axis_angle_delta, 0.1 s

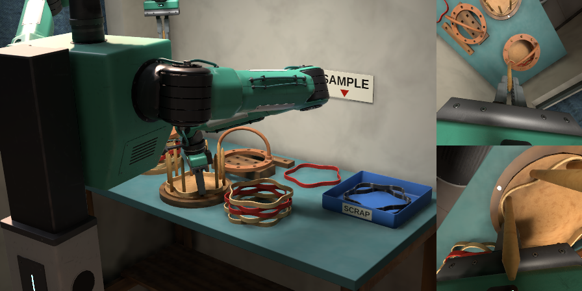R 434 1 44, 8 -8 -99, 68 73 0, 3. L 654 289 442, 0 -1 -100, -55 83 -1, 9. Base. Camera -890 -1016 746, 77 55 -32, 57 -82 -4

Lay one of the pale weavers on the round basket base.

right position: 0.0 0.0 0.0; rotation: -0.23 -0.41 -0.88 0.1; gripper: 1.4
left gripper: 0.0
base: 0.0 0.0 0.0
